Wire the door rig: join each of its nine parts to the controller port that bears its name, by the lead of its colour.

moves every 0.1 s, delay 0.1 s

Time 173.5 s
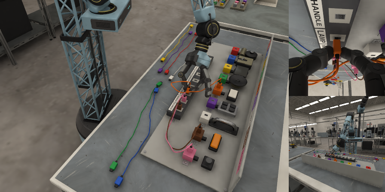C544 R552672445473580447588499453006t500484674i530595676m500514676r470594676e528520528

R499511499
R499513498
R499514498
hold
hold
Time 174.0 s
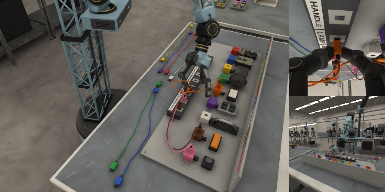C544 R553672446473580446588498453006t500485673i530595676m500514676r470594676e528520529

R499511498
R499508499
hold
hold
R498510498
R498512498
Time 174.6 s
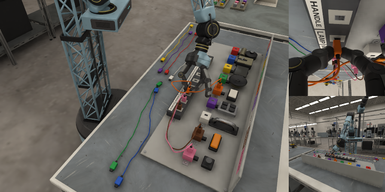C544 R553672446473580446588499453006t500485673i530595676m500514676r470594676e528520529

R498513498
R499515498
R498516498
R498517498
hold
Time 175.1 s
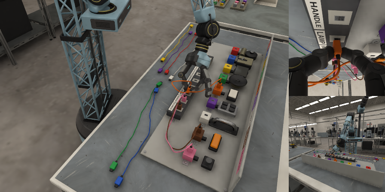C544 R553672446473580446588498453006t500485673i530595676m500514676r470594676e529521529

R498516497
R498512498
R499509498
R499508498
hold
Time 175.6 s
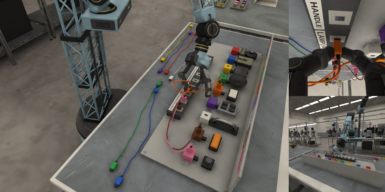C544 R553672446473580446588498453006t500485673i530595676m500515676r470594676e529520529

hold
R499499499
R499490499501499500500
R498481498504492500500
R497475499508484500500t500530484i500498501m500453470r500498501
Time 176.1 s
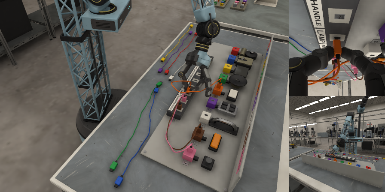C544 R553671445473580447589499454006t500485674i530595676m500514676r470594676e527519529

R497479499511477499500t500525488i500495502m500460477r500495502e457468481
R497486499512473499500t500524488i500496502m500461478r500497501e455472478
R497489499510471499500t500528486i500499501m500456473r500500501e457477479
R497489499508472498500t500533481i500502499m500450465r500502499
R498490500507474497500t500534480m500448463r500503499
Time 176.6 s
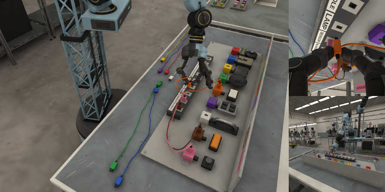C544 R552662445493588454600503492007t500484674i530591678m500514677r470591677e508505521

R498492499505475497500i500502499
R498492499504476497500
R498493500503478497500e471491486
R498493499502480496500e474493488
R499496499501480496500e475496485
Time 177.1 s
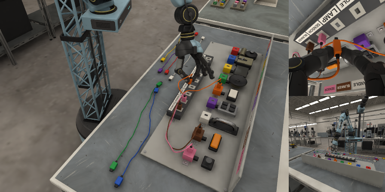C544 R552658445514592462595499532006t500484674i530594676m500514677r470594677e490498513

R499501499500478495500
R497506498499477495500
R497510499498475494500
R498511499496473493500e478509472
R497515499495475493500e490512477
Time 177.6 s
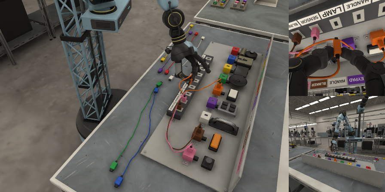C544 R551658445536589472572492569006t500484674i530594676m500514677r470594677e478498503

R498519499495479493500e504514482
R500520500497487495500e513514487
R500519501m500449464
R499513500500499499500t500529485i500497501m500455471r500498501
Rt500525488i500492503m500461477r500493503
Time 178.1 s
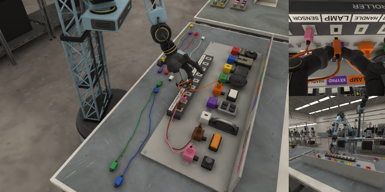C544 R551666444551584480548492587006t500484674i530594676m500514677r470594677e479505495

Rt500520491i500491503m500468483r500492503
Rt500515494i500496502m500474488r500496501
Ri500502499r500502499
R500501500500501500500i500505498r500505498
R499502500501502499500i500505498r500505498
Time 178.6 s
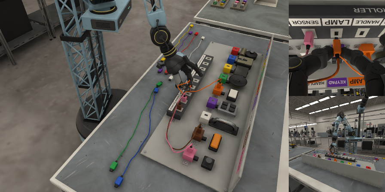C544 R551668444551583480548492588008t500483675i530588679m500514677r470588679e480506494

R499503501502502497500
R498503501502503496500i500503499r500503499
R498503501502503497500
R499503501501502498500
R499503500
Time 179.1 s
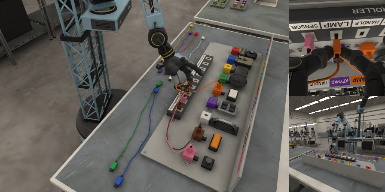C544 R550669445554582480551487585008t500483675i530593677m500514677r470594677e481507493

R499503500
R500503500
R500504500
R500504500
R500504500
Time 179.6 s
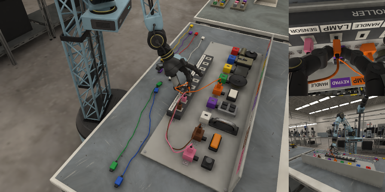C544 R550671445555581480552487585008t500483675i530593677m500514677r470594676e482508492

R501503501
Rt500519492i500501500m500470485
Rt500523489m500465480
Rt500527487m500460476
Rt500531483m500454469
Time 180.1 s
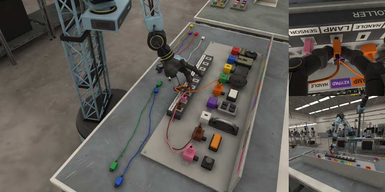C544 R550672445555581480551487585007t500484675i530594676m500514677r470594676e483508492

R500504500t500535479m500449463
R500507500m500448462
R500509501m500448463
R500510501
R500512501
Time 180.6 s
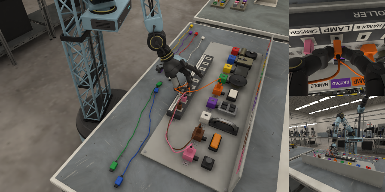C544 R550672444555581479551487585006t500485674i530594677m500515677r470594676e484509492

R500513500
R500513501
R500513501
R499511501
R499508501
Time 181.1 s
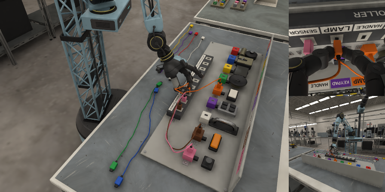C544 R550672444555581479551487585006t500486673i530594677m500515677r470594676e484509492

R499507501
hold
hold
R500510501
R500512501
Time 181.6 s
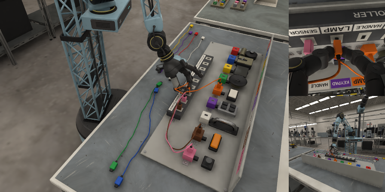C544 R550672444555581479551487585006t500486673i530594677m500515677r470594676e483509492

R500513501
R500515500
R500516500
R500516501
R500516501
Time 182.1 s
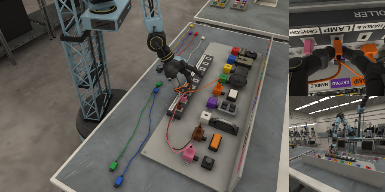C544 R550672444555581479551487585006t500486673i530594677m500515677r470594676e484509491

hold
R499512502
R498508503
R498508502
R499508502
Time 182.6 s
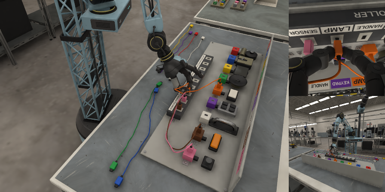C544 R550672444555581479551487585006t500486673i530594677m500515677r470594676e484509492

hold
hold
R499503502
R499499502
R499496501
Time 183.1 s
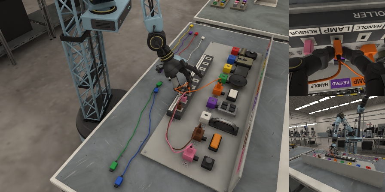C544 R550672444555581479551487585006t500486673i530594677m500515677r470594676e484509492

R500493500t500531483i500499500m500449465
R500492500t500526486i500496501m500455472r500496502
R501492500t500522490i500493503m500462479r500492503
R500495500t500517493i500493503m500469484r500493503
Rt500514494i500498501m500473487r500498501
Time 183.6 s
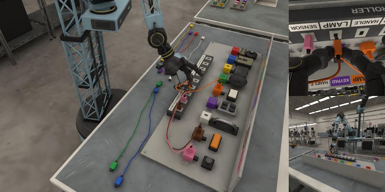C544 R550669445555581480551487585007t500485674i530591678m500515677r470591678e481507493

R499503500i500502499r500503499
R500506500i500505498r500505498
R501506500
R503503498
R504501497i500503499r500502499
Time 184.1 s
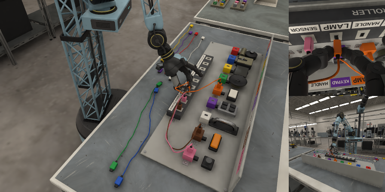C544 R550670444555581480551487585007t500484674i530592678m500515677r470592678e482507493

R505500497
R506500496
R507500494
R505499496
R502497499
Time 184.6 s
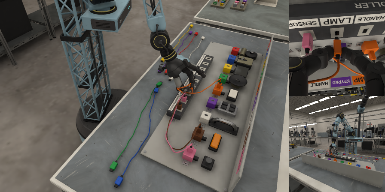C544 R553670442555581480551487585007t500484674i530594677m500515677r470594677e482508492

R497495503
R493494505
R492497506
R493499506
R495501504
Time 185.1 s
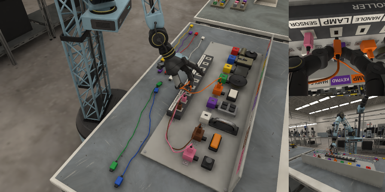C544 R551668444555581480551487585007t500484674i530594677m500515677r470594677e481507493

hold
hold
hold
hold
R500501501499499499500
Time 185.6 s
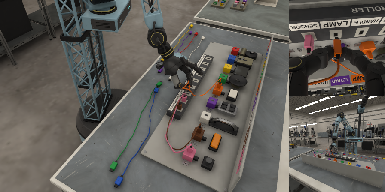C544 R550669445555581480551487585007t500484674i530594677m500515677r470594677e481506494

R500502501496498498500
R500503502495498498500
R501503502494498498500
R500502501495499499500
R500502500496499499500
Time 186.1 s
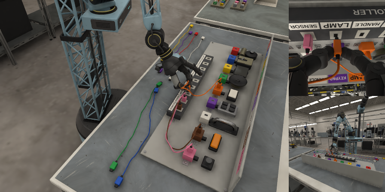C544 R550670445558578476548491587007t500484674i530594677m500515677r470594677e486507496

R500500500
hold
hold
R500500500
hold
R500502500500501500500
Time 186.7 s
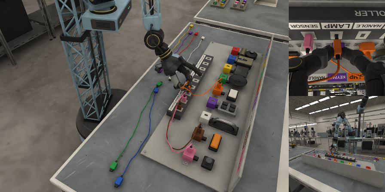C544 R550670445558577474548493587007t500484674i530594677m500515677r470594677e488508497

R500503500500501501500
R500504501500501501500
R499504500
R499504500
R500504500
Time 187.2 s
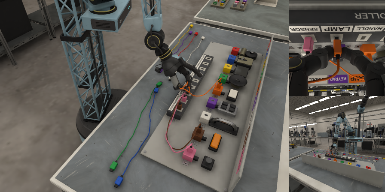C544 R550672445557578474549493587007t500484674i530594677m500515677r470594677e490508497

R501503500
Rt500519491m500467483r500501499
Rt500523489m500462479
Rt500526486m500458474
R500503501t500531483m500451467
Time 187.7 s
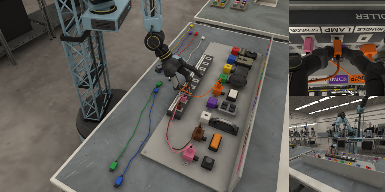C544 R550672445557577473549493587007t500484674i530594677m500515677r470594676e490509496

R500505501t500534480m500448462
R501507501
R501510500
R501512500
R500513501
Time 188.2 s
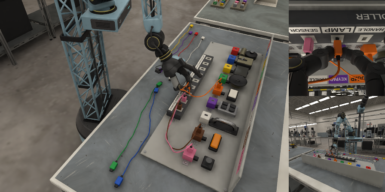C544 R550672445558577473549493587006t500486673i530594677m500515677r470594676e491510496

R500514501
hold
hold
R500511502
R500508502
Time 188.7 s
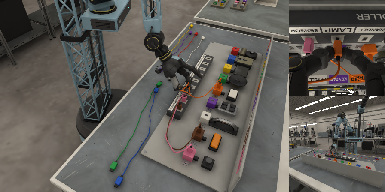C544 R550672445558577473549493587006t500486673i530594677m500515677r470595676e491510496

R500508502
hold
hold
R501510501
R501512500
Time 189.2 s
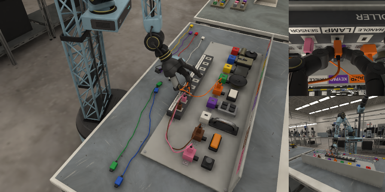C544 R550672445558577473549493587006t500486673i530594677m500515677r470595676e491510496

R501514501
R501515501
R501516501
R501517501
hold
